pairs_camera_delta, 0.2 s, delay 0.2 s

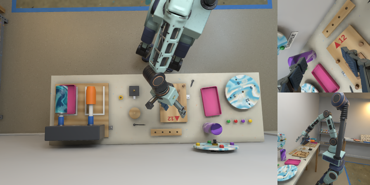R 166 85 994, 39 53 75, -74 -30 60, 84. Camera 2048, 0 -11 -99

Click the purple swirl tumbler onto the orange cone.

position x=+112 y=+32 z=-6 rotation rx=-1.3 ry=-19.2 rz=-18.6
